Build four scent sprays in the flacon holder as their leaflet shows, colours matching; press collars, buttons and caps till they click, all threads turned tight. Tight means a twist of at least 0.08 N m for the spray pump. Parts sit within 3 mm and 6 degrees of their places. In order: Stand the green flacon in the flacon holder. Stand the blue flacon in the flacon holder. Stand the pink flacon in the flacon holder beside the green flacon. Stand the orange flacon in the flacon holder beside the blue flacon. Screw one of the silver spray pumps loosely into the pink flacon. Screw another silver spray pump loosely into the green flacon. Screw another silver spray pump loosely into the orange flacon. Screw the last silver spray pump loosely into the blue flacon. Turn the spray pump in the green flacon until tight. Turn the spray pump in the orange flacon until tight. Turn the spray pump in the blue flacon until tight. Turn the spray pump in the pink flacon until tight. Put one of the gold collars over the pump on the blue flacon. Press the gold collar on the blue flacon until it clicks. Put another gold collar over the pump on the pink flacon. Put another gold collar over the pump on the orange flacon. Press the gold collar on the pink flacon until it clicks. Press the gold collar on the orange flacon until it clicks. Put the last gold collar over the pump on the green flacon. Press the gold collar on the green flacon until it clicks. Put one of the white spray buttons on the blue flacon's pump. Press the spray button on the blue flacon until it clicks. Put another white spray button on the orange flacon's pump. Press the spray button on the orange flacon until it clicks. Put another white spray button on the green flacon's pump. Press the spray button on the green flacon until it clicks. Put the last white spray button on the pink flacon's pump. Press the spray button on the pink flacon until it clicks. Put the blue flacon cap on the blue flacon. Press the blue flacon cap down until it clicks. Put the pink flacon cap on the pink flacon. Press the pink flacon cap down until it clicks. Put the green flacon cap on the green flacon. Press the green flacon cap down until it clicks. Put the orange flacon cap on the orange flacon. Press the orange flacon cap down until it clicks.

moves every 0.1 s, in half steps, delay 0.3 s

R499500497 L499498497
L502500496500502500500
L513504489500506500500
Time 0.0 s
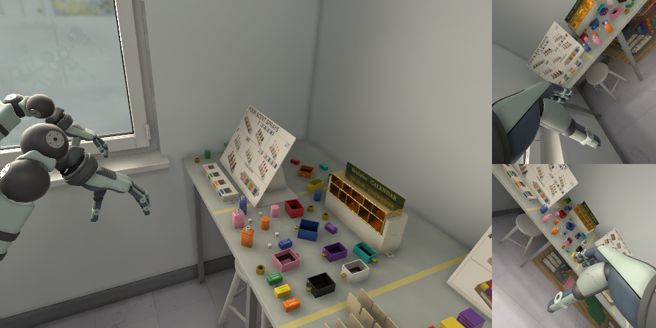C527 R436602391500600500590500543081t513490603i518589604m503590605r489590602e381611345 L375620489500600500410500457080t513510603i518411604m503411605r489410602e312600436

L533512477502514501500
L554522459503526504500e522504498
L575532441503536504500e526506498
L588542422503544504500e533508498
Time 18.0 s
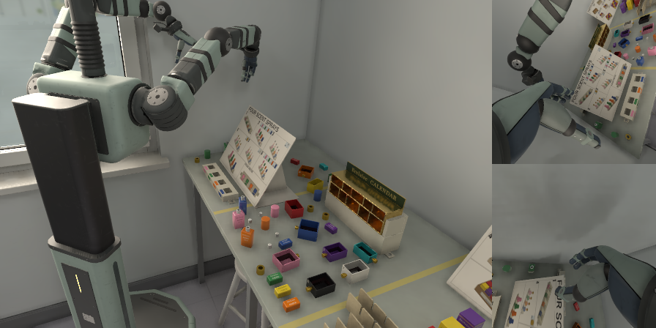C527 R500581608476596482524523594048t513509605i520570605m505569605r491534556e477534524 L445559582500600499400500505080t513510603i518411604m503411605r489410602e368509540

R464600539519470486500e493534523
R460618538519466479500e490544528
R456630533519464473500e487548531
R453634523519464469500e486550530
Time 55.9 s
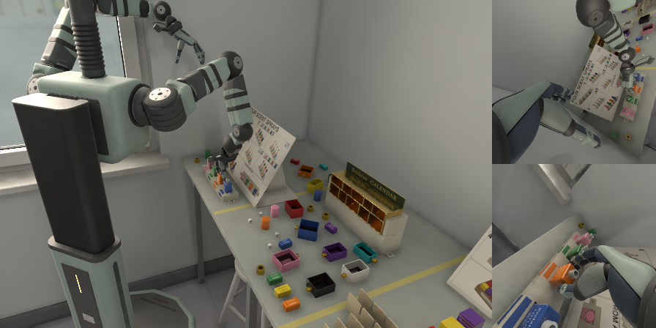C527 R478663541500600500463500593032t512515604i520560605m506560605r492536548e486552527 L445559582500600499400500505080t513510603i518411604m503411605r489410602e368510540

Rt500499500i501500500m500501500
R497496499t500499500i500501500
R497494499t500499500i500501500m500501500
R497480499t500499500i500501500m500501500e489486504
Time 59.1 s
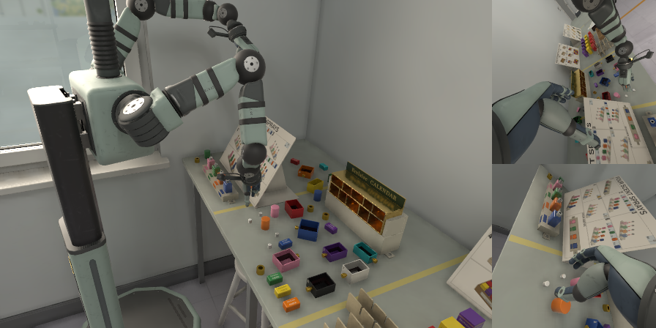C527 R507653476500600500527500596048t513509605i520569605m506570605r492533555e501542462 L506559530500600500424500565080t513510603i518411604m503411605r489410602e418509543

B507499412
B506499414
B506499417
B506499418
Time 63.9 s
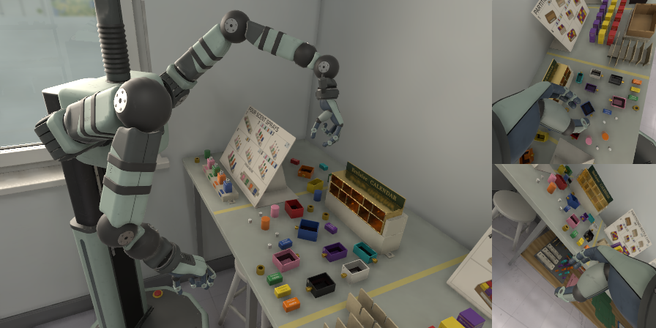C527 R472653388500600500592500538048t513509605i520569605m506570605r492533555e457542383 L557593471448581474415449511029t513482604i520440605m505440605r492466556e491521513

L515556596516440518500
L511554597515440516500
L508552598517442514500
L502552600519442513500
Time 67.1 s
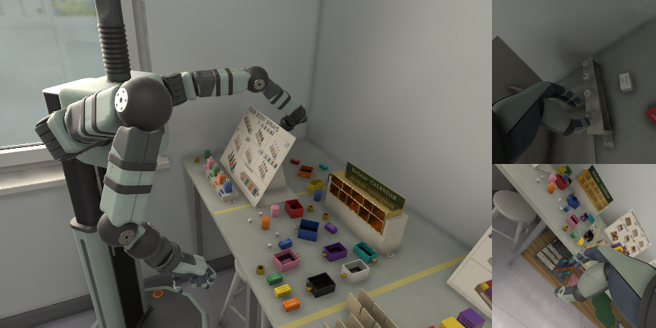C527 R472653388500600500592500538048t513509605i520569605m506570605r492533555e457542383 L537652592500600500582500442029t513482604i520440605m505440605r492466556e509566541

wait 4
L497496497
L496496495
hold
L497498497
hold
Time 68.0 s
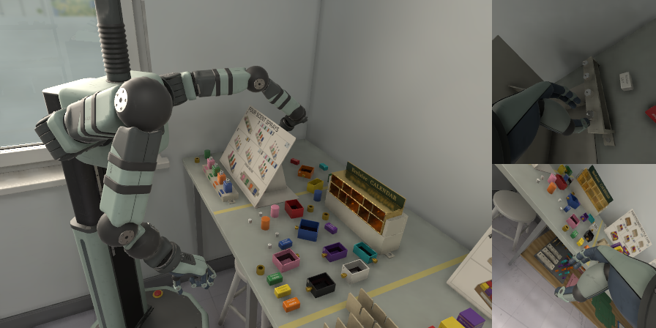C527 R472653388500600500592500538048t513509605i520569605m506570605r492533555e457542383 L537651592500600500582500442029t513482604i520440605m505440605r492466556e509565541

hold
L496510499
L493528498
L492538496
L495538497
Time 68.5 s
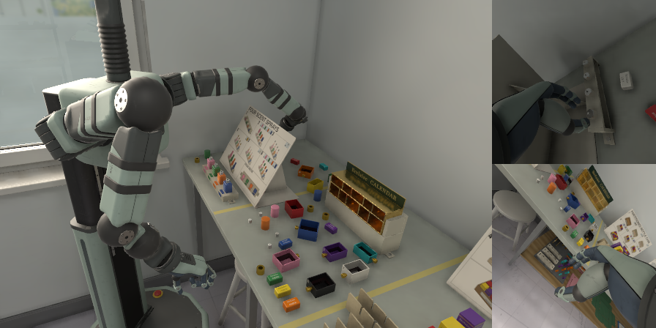C527 R472653388500600500592500538048t513509605i520569605m506570605r492533555e457542383 L537652591500600500582500442029t513482604i520440605m505440605r492466556e509566541

L497526499
L497512499
L497500499
hold
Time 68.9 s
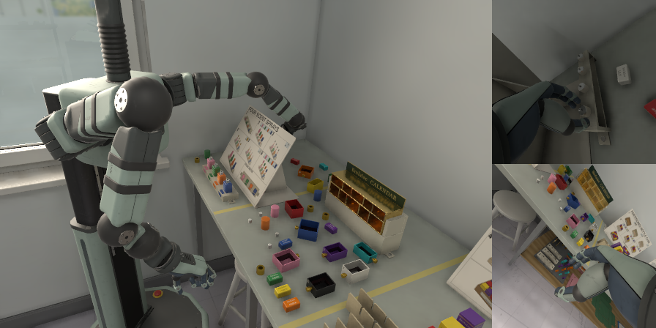C527 R472653388500600500592500538048t513509605i520569605m506570605r492533555e457542383 L536660591500600500582500442029t513482604i520440605m505440605r492466556e509572541

hold
Lt500496500i500504500m500504500
L498500501t500495500i500505500m500505500
Li500505500m500505500
L498500501t500496500i500505500m500505500
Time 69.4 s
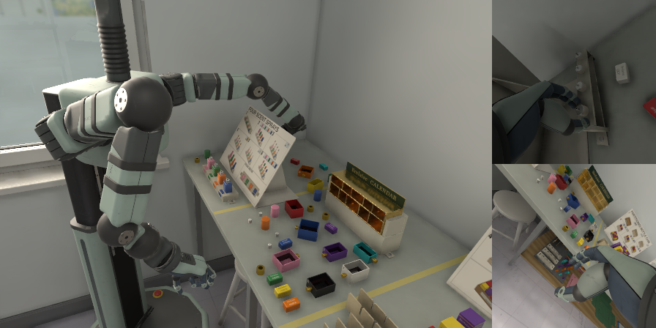C527 R472653388500600500592500538048t513509605i520569605m506570605r492533555e457542383 L536660591500600500582500442028t513481604i520441605m505440605r492466556e509572541

Lt500496500i500504500m500505500
hold
Lt500501500m500501500
Lt500494499i500504499m500503499r500500499
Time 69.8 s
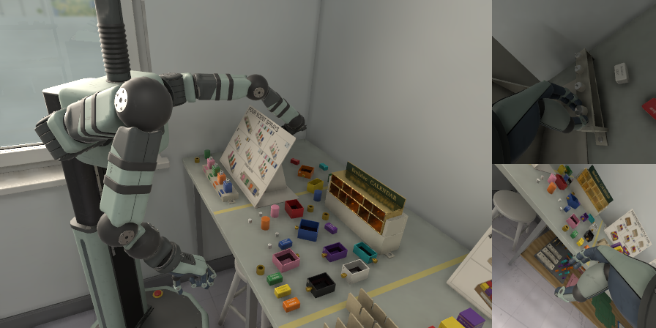C527 R472653388500600500592500538048t513509605i520569605m506570605r492533555e457542383 L537661591500600500582500442016t513476604i520447606m505447605r492466556e509573541

L497484499t501488496i499507497m500505497r500500497
L497466499t502484494i499508497m499507496
L497442499t502485495m499506497r500500497
L496424499t502485495i499509497m500507497r500500498
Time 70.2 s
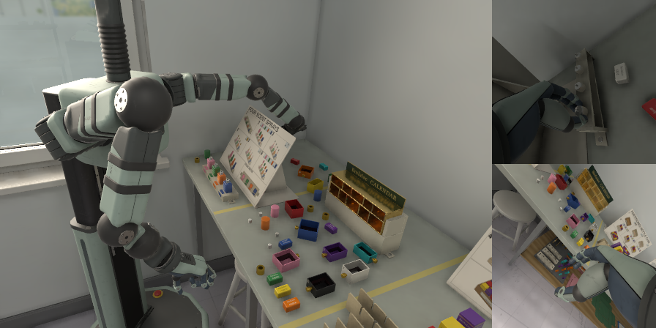C527 R472653388500600500592500538048t513509605i520569605m506570605r492533555e457542383 L537660591500600500582500442013t512474604i520449605m505449605r492466555e509572541

L496424499t501489497i498509498m500505499r500500498
L496438499t501491497i498508498m500503499r500500498
L497460499r500500498
L497482499r500500498
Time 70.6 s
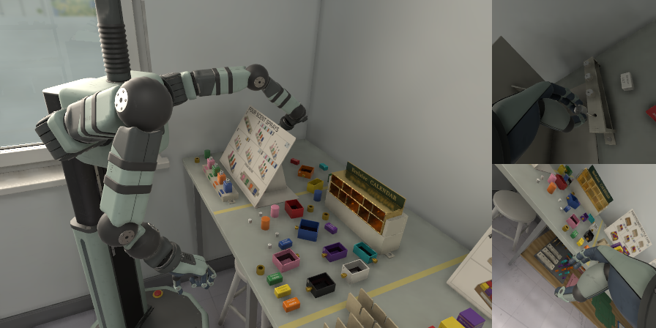C527 R472653388500600500592500538048t513509605i520569605m506570605r492533555e457542383 L537646591500600500582500442011t513473604i520448605m505451604r492466552e508561541

Lm500503499r500499498
hold
hold
Lr500499499
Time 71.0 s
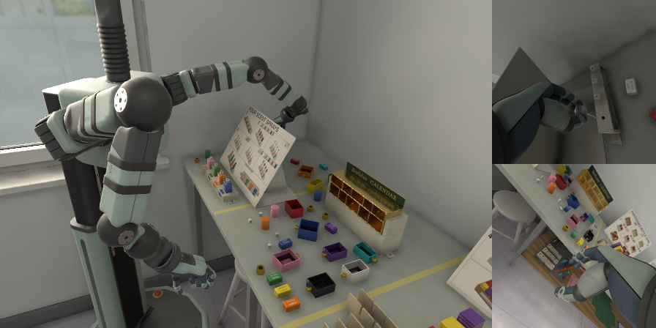C527 R472653388500600500592500538048t513509605i520569605m506570605r492533555e457542383 L537642591500600500582500442011t512474604i520449606m505451604r492466549e508558540

L500494500500506500500
L503486503497518499500
L509476508495530497500e495466491
L510466512493540498500e492454488
L510456513493550498500
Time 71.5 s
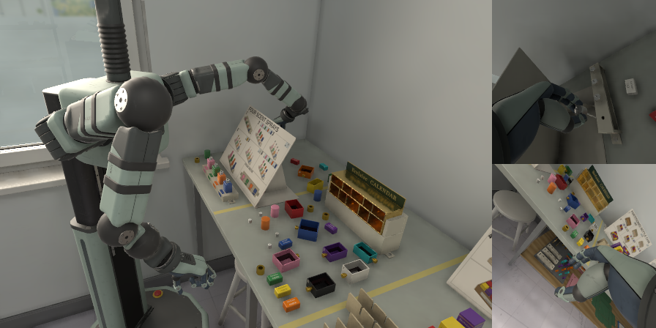C527 R472653388500600500592500538048t513509605i520569605m506570605r492533555e457542383 L537641592500600500580500440011t512474604i520449606m505451605r492464548e507556540

L509446516491562499500
L506434519490574501500e472428490
L500424521486582502500t502489497r500499499e463422488
L490416522487584504500t502487497i499509497m500504499e457424490
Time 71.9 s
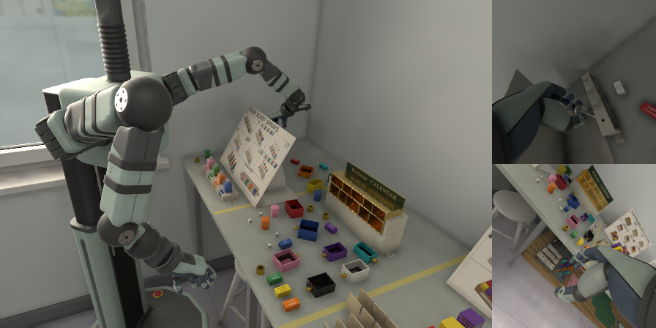C527 R472653388500600500592500538048t513509605i520569605m506570605r492533555e457542383 L540634594500600495557495418011t512474604i520449606m505451605r492464548e504544538

L480414523487586506500t502486496i499510496m500505498e453430496
L471416522488584508500t502485495e453438498
L464418520490580509500e454448502
L457420517493578511500e457454503
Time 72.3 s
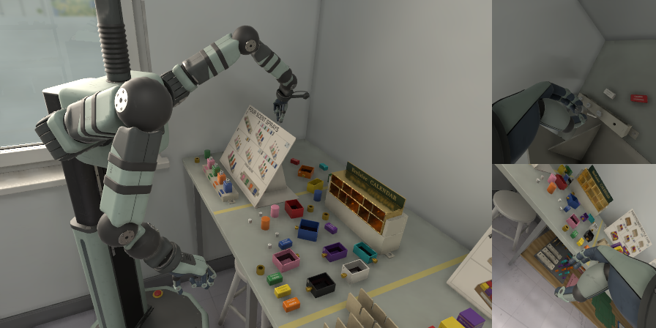C527 R472653388500600500592500538048t513509605i520569605m506570605r492533555e457542383 L539618599492599487501487401011t512473604i520449606m505451605r492463547e495528537

L452424515493574513500e458462505
L449430512496570514500e462468506
L449436510498566513500e466474504
L450440507497560511500e470478503
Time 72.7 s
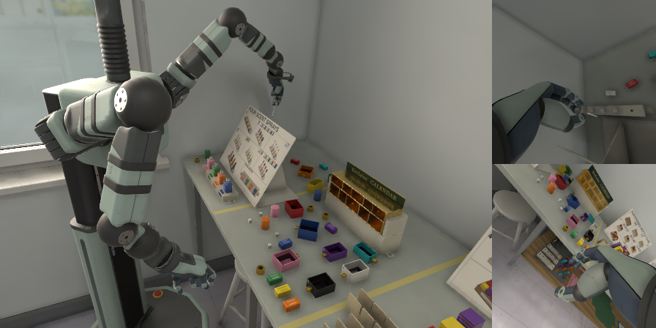C527 R472653388500600500592500538048t513509605i520569605m506570605r492533555e457542383 L531601603478597490447479417010t512473604i521449605m505451605r492463547e485517537

L453450504499552511500e476484503
L459458502500542508500e479486500
L466468500500534506500e485490498
L475478499502522506500t503491497i497508497m500502499
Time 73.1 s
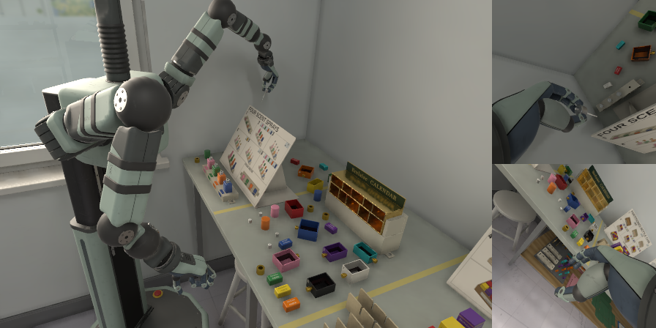C527 R472653388500600500592500538048t513509605i520569605m506570605r492533555e457542383 L521588605467594501419472449010t512473604i521449605m505451605r492463547e478512538

L485488500501512504500
Lt503490497
Li499508498
hold
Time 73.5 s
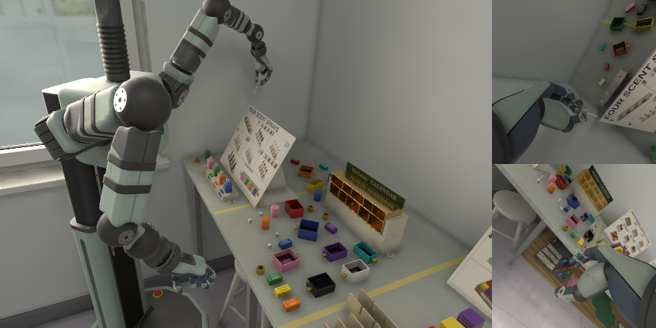C527 R472653388500600500592500538048t513509605i520569605m506570605r492533555e457542383 L515582606463593509411468467011t513474604i520449605m505451605r492463547e476510537

L497498499
hold
L493504498499502498500
L485514498499508498500
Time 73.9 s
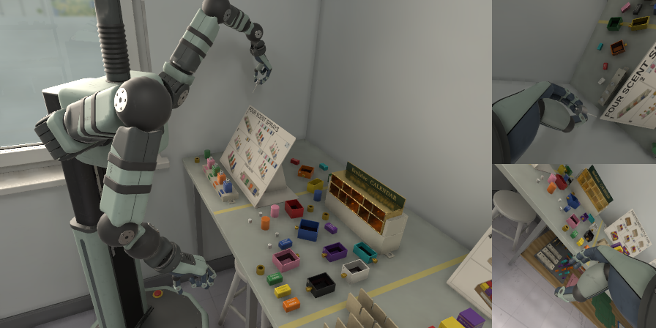C527 R472653388500600500592500538048t513509605i520569605m506570605r492533555e457542383 L515582606463592510411468469011t514474604i520448606m505451604r492463547e476510537

L475528499499514496500
L466540498498522494500t500490497
L457550497498528494500
L450556495496532493500
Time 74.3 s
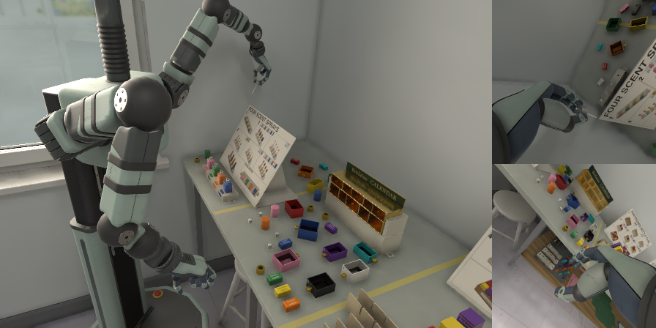C527 R472653388500600500592500538048t513509605i520569605m506570605r492533555e457542383 L513584606464593511409468472011t514474604i520448606m505451604r492463547e475510538

L445562490496536493500
L440566487495542491500
L436568482495546491500
L433570475493548492500
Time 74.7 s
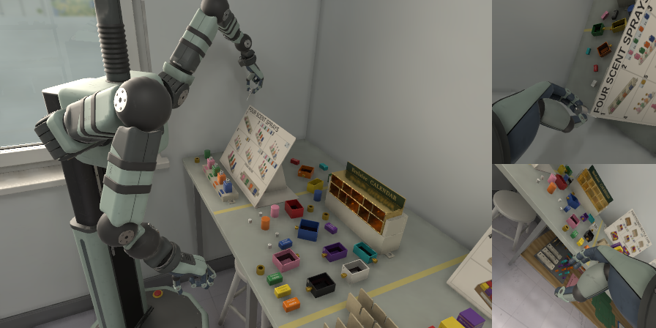C527 R472653388500600500592500538048t513509605i520569605m506570605r492533555e457542383 L505596605471595515404472493011t513474604i520448606m505451605r492463547e473511544

L432570469491550492500
L432570464489554493500
L430568457489556493500e496542562
L432564450487556493500e507548556
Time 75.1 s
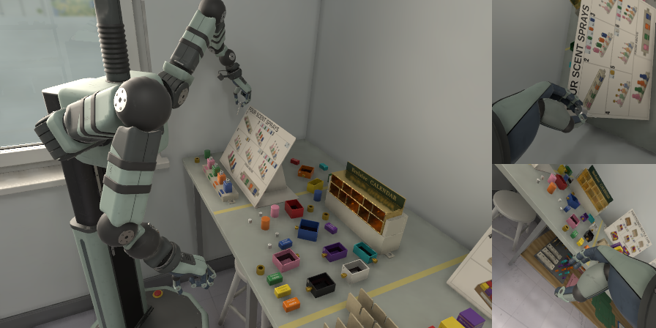C527 R472653388500600500592500538048t513509605i520569605m506570605r492533555e457542383 L492610601483597518406479526011t513474604i520448606m505451605r492463547e470515556

L435560445486556496500e515552548
L437556440486554496500e519554540
L445548438486548496500e523550528
L451538438487544498500e525542519
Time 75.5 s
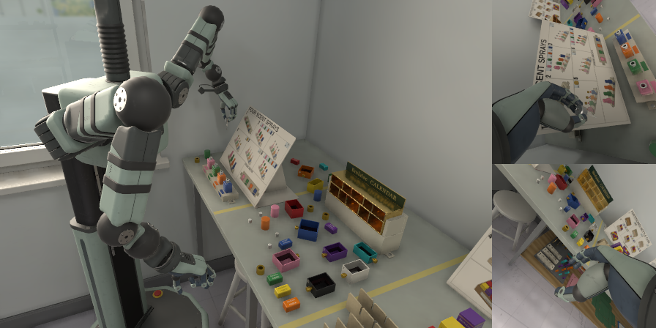C527 R472652388500600500592500538048t513509605i520569605m506570605r492533555e457542383 L478625591495599514423487562011t513474604i520448606m505451605r492463547e470524568

L461530443487536500500i498509497m500502500e524534509
L471522453490526501500e520524504
L479512465492518500500e515516500
L488504481i499509497m500502499
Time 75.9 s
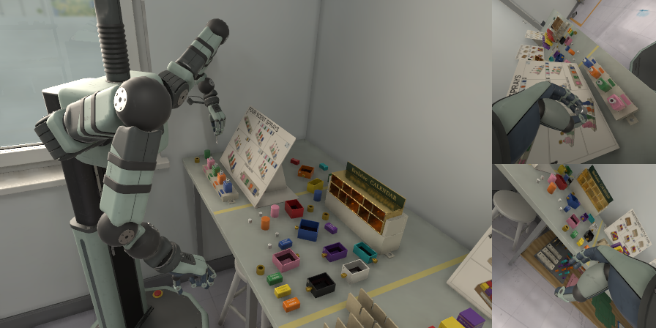C527 R472652388500600500592500538048t513509605i520569605m506570605r492533555e457542383 L468635579500600505448496585011t513474604i520448606m505450605r492463547e475533572

hold
hold
hold
hold
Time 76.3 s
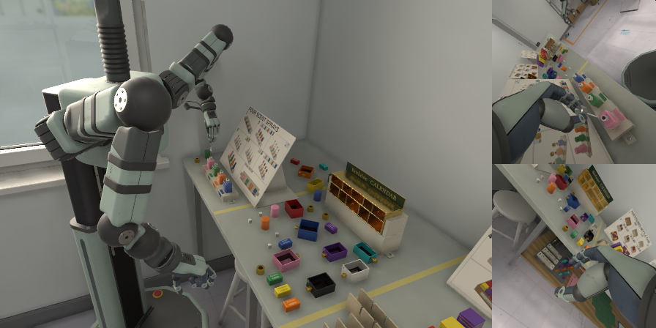C527 R472653388500600500592500538048t513509605i520569605m506570605r492533555e457542384 L465637572500600500458500591012t513474604i519448606m505450605r492463547e477536573

hold
L498500501
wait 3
L497510499
L497520499
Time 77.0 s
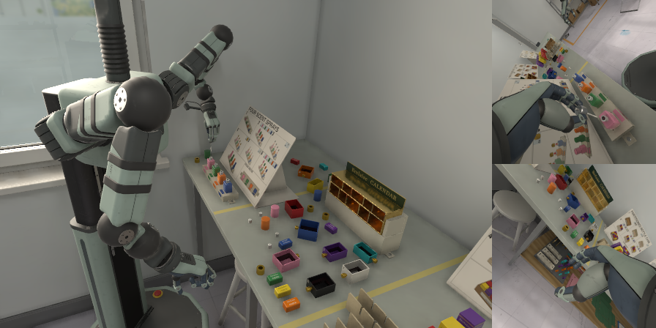C527 R472653388500600500592500538048t513509605i520569605m506570605r492533555e457542384 L465637573500600500457500591011t512474604i520449606m505450605r492463547e476536573

L497516499
hold
hold
L497498499
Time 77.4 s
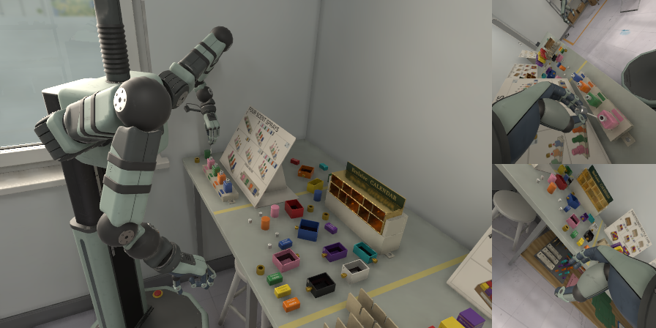C527 R472653388500600500592500538048t513509605i520569605m506570605r492533555e457542384 L465640573500600500457500590011t512474604i520449606m505450605r492463547e476538574

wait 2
L496508501495502504500
L497520503491502505500
L497526503
L496530501
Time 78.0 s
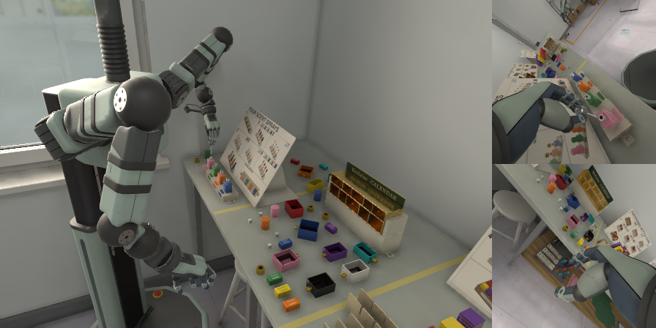C527 R472653388500600500592500538048t513509605i520569605m506570605r492533555e457542384 L465641573499600499458501591011t512474604i520449606m505450605r492463547e476539575

L497536499
L497540499
L497538499
L498532501t503490498
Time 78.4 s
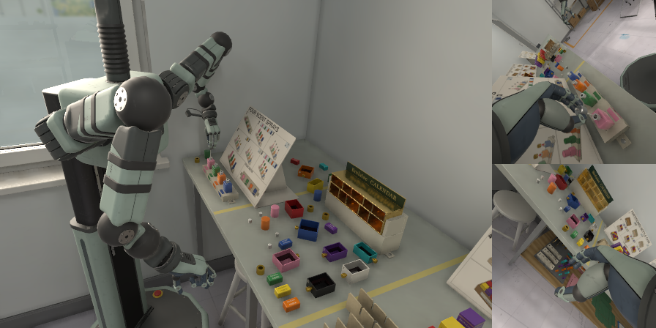C527 R472653388500600500592500538048t513509605i520569605m506570605r492533555e457542384 L465648573498600496458503591011t512474604i520449606m505450605r492463547e475544578

L497520499
L497506499
hold
Lt501492498i499508498m500501500
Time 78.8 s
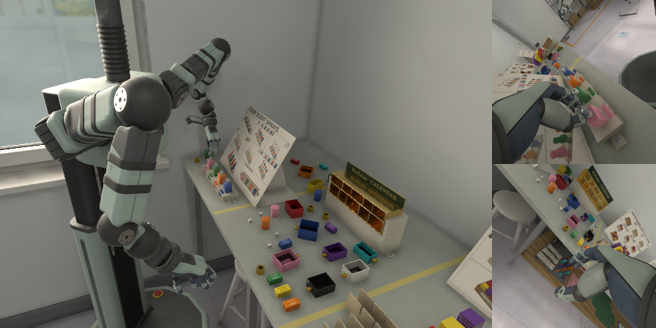C527 R472653388500600500592500538048t513509605i520569605m506570605r492533555e457542384 L465655573498600496458503591012t513474604i520449606m505450605r492463547e474549581

Lt501494498i499506498
Lt501495499m501500500
Lt500497499i499504498r500501501
Lm500499500r500501502
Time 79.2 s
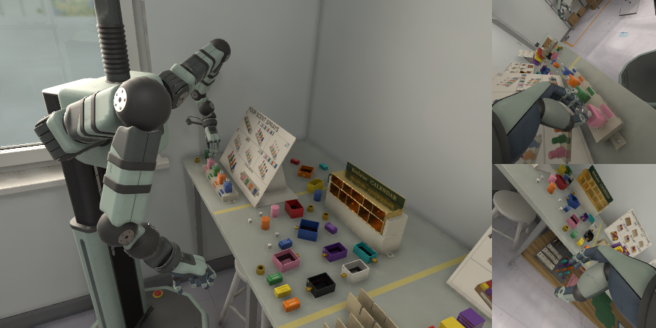C527 R472653388500600500592500538048t513509605i520569605m506570605r492533555e457542384 L465655573498600496458503591012t513474604i520449606m505450605r492463547e474549581

L497500499t501495499i499504499m499500500
L497510499t501491498i499506499m499502499
L498518501t502487496i499507498m500504498
L498514501i499508497r500500499
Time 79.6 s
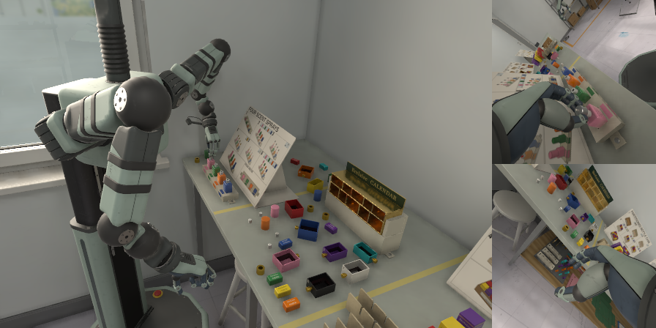C527 R472653388500600500592500538048t513509605i520569605m506570605r492533555e457542384 L465655573498600496458503591013t513475604i520449605m505450605r492464548e474549581

L497504499500502500500i499509497m500504499
L497500499500522500500t501488497i498510497m500504499
L497500499500544500500t502485495i498511496m499506498r500499499
L499500498500568500500
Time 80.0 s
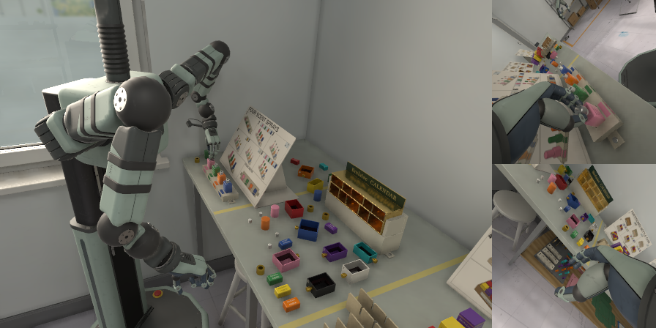C527 R472653388500600500592500538048t513509605i520569605m506570605r492533555e457542384 L465657573498600496459503591011t513473604i520449605m506451605r492464548e473551582

L499502496500582500500t501487496i499510497m500504498
L497502497500590500500t501489497i499509497m500502499e560490450
L497500497500588500500t501490497
L497500497501576502500t501492498i498508498m500501500
